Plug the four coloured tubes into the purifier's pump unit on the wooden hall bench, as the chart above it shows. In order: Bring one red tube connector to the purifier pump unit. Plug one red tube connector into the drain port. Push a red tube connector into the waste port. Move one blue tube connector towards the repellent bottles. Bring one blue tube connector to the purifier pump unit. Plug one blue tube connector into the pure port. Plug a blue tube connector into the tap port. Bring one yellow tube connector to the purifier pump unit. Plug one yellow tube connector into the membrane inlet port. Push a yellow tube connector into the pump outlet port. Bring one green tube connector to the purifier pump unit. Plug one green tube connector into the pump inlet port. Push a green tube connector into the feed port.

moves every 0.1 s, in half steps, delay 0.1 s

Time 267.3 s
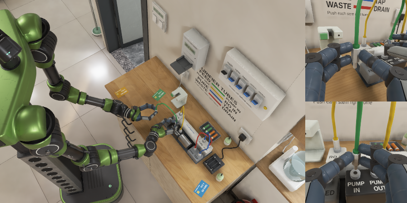C561 R534884427585516550552489415006t500488644i512512647m488511647e423834357 L504881446598500519519502402008t500512645i512487646m488487646e372837458

R500500500 L502500500
R500500500 L502500500
hold
hold
hold
R498508502498500500500
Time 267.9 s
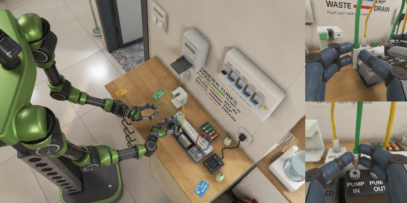C561 R534884427585516550552489415006t500488644i512512647m488511647e423834357 L505881446598500519519502402008t500512645i512487646m488487646e372837458

R498518502496500501500
R498524502
R498524502
R498518500
hold
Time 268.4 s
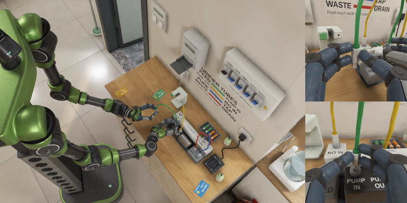C561 R534888427585518550552488415006t500488644i512512647m488511647e425834358 L505881446598500519519502402008t500512645i512487646m488487646e372837458

hold
Rt500524487i500478489m500478489
Rt500527485i500475488m500475487
Rt500530482i500473486m500473485
hold
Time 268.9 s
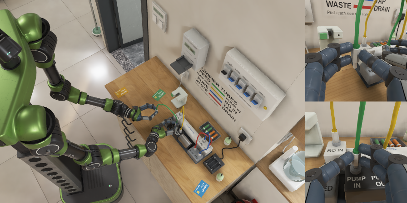C561 R534888427585517550552487415006t500488644i512512647m488511647e425834358 L505881446598500519519502402008t500512645i512487646m488487646e373837458

hold
R498506500
R498514500
R498522500
R496528497
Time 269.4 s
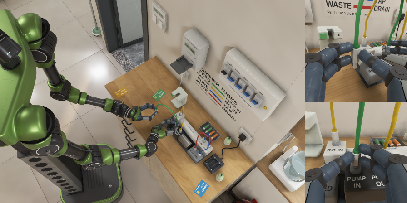C561 R534889427585517550552487415006t500488644i512512647m488511647e426833359 L505881446598500519519502402008t500512645i512487646m488487646e373837458

R498522498
R496520497
hold
Li500519491
hold
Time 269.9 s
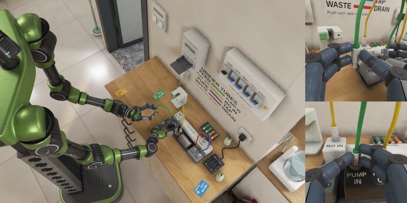C561 R534891427585517550552487415006t500488644i512512647m488511647e428833359 L505881446598500519519502402008t500512645i512487646m488487646e373837458

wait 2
R498506498
R498504498
R498502498
R498500498
R498498498
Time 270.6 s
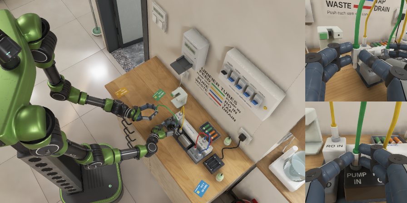C561 R534891427585517550552487415006t500488644i512512647m488511647e428833359 L505881446598500519519502402008t500512645i512487646m488487646e373837458

hold
R498496500
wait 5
R498494498
R496492497
hold
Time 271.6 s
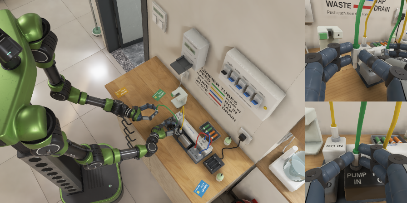C561 R534891427585518550552487415006t500488644i512511647m488511647e427833359 L505881446598500519519502402008t500512645i512487646m488487646e372837458

hold
hold
hold
R496496499t500526485i500477488m500476487
R496500499t500513494i500489494m500489494
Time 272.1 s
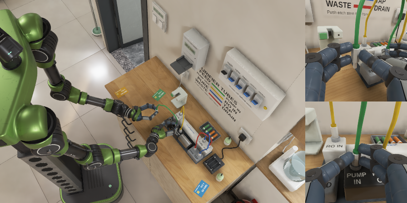C561 R534891427585518550552488415006t500488644i512511647m488511647e426833359 L505881446598500519519502402008t500512645i512487646m488487646e372837458

Rt500496501i500504499m500504499
Rt500490502i500509500m500509500
R491498495t500489502i500509500m500510500
R481494489
R461480477t500497500i500503500m500503500
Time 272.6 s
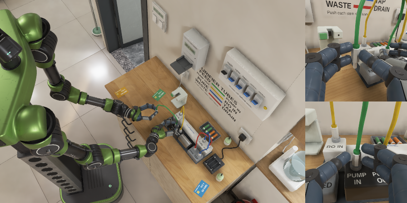C561 R534891427585518550552487415023t500479645i512519646m488519647e425834358 L505881446598500519519502402008t500512645i512487646m488487646e372837458

R442462466
R426442454t500501500i500499500
R425430445
R457438430
R497456419 L503500494
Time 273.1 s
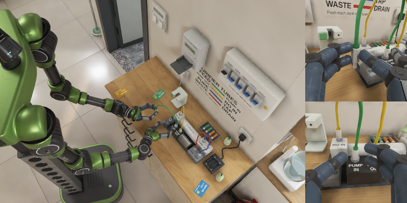C561 R522882419585518550552487416026t500478646i512520646m488521647e406837351 L505881446598500519519502402008t500512645i512487646m488487646e372837458

R515476435 L525500467500498500500
R515490462 L549502438
L569510439
R501498494 L576522458
L581532487
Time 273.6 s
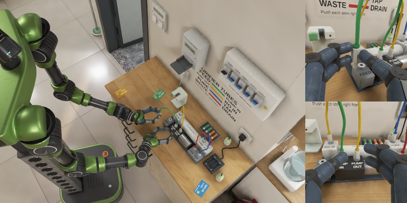C561 R524878409585518550552488416025t500478646i512520646m488521647e406837351 L512882439598500520520502402008t500512645i512487646m488487646e384837457

L576536502
L557528508
hold
L512506502500500500500
hold
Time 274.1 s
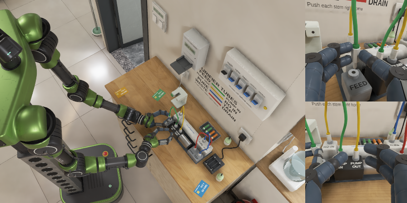C561 R524878409585518550552488415025t500478646i512520646m488521647e405837351 L525888439598500520520502402008t500512645i512487646m488487646e399835455

hold
hold
hold
hold
R500500500 L498498500
R500500502
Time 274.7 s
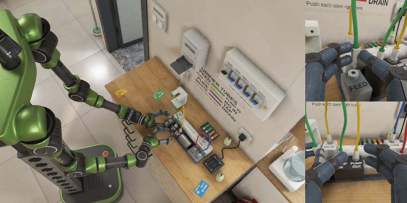C561 R524878409585518550552487415025t500478646i512520646m488521647e405837351 L525888439598500520520502402008t500512645i512487646m488487646e399835455

hold
L496498499
R498500500
hold
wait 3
L502508502502500500500
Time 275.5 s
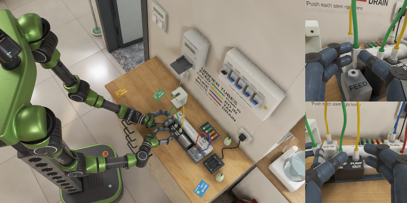C561 R524878409585518550552487415025t500478646i512520646m488521647e406837351 L525888438598500520520502402008t500512645i512487646m488487646e399835455

L503518505504502501500
L505524505
L504526503
L502526502502500500500
L498524502
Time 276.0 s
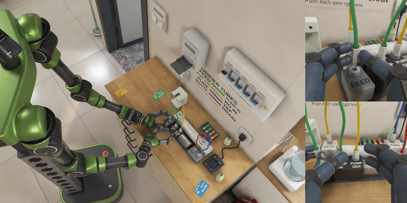C561 R524878409585518550552487415025t500478646i512520646m488521647e406837351 L526892439598500519519504402008t500512645i512486646m488487646e405833454

L498516500
hold
hold
hold
hold
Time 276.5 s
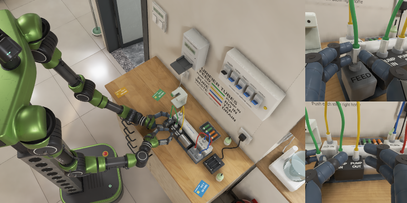C561 R524878409585518550552487415025t500478646i512520646m488521647e406837351 L526894439598499519519504402008t500512645i512486646m488487646e408832454

hold
L496500501t500482491i500515494m500516493
L496498499500500502500t500494497i500505498m500506498
L498498500501500506500t500501500i500499500m500499500
L498496500505500511500t500502500i500498500m500498500
L500490498506500513500t500503500i500497500m500497500
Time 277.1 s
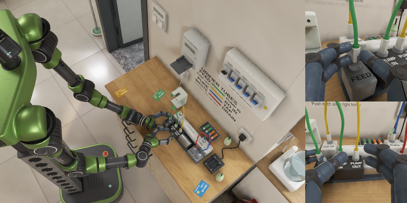C561 R524878409585518550552487415025t500478646i512520646m488521647e406837351 L526895439598502519519505402012t500514645i512484647m488485647e406833454

L500482500506500515500t500503500i500497500m500497500
L500482500505500511500t500503500
hold
L498494502t500502500i500501500
Lt500502500i500501500
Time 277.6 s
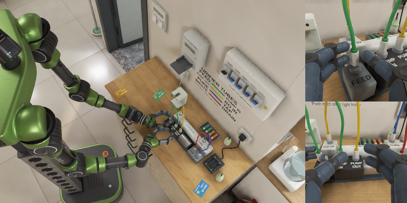C561 R524878409585518550552487415025t500478646i512520646m488521647e406837351 L526893439598508519518510402018t500518645i512482647m488482647e400835455

Li500501500m500499500
Li500499500
Lt500501500i500499500
Lt500499500i500501500m500501500
Lt500495500i500505500m500505500
hold
Lt500495500i500505500m500505500
Lt500495500i500505500
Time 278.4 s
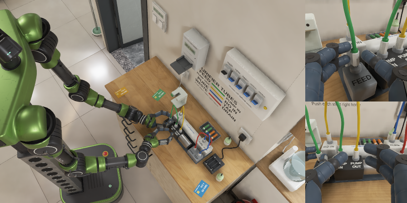C561 R524878409585518550552487415025t500478646i512520646m488521647e406837351 L526893439598508519518510402013t500515645i512485647m488485647e399835455

Lt500495500i500505500m500500499
Lt500499499i500502499m500503499
Lt500486493i500512495m500513495
Lt500475486i500521490m500523491
Lt500469480i500527486m500527486
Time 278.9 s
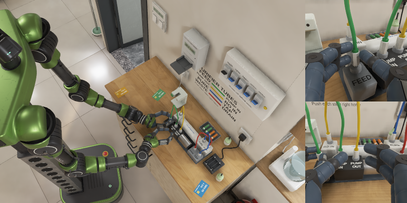C561 R524878409585518550552487415025t500478646i512520646m488521647e406837351 L526892439598508519518510402007t500512645i512488647m488487646e400835455

Lm500527487
Lt500471482i500525487
hold
hold
hold
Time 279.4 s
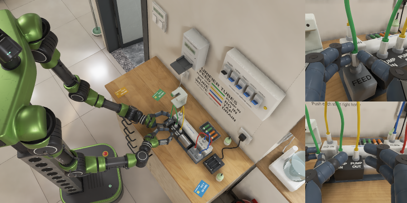C561 R524878409585518550552487415025t500478646i512520646m488521647e406837351 L526892439598508519518510402005t500510643i512489646m488487647e399835455

hold
hold
L498502500
L498506500
L498510500
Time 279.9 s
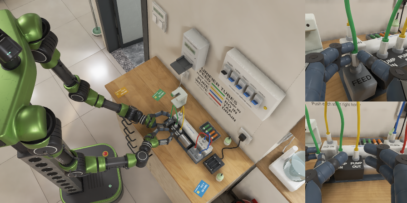C561 R524878409585518550552487415025t500478646i512520646m488521647e406837351 L526892439598508519518510402005t500510643i512489646m488487647e400835455

L498514500
L498518502
L498522502
hold
L496520501
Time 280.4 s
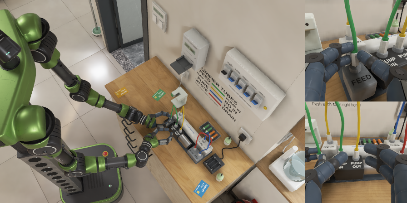C561 R524878409585518550552487415025t500478646i512520646m488521647e406837351 L526893439598506519518510402005t500509643i512488647m488486647e402834455

hold
L498512502
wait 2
L496508501
L498504502
L498502502
